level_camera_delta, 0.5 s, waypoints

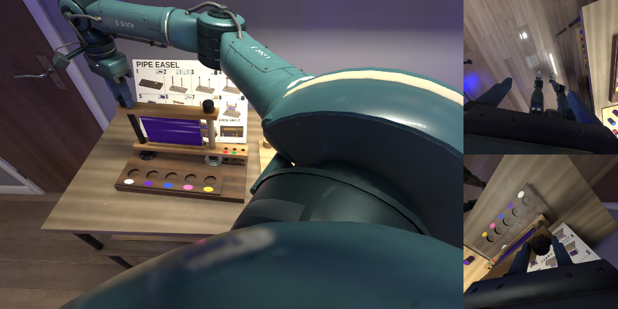R -302 327 501, 1 100 1, -81 0 58, 42. L -388 254 -33, 0 100 0, 56 0 83, 110. Base. Head -56 48. Camera 591, 0 74 67, 100 0 0

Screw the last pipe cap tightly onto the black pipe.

R501500500500379501500 L500500500 B500500500
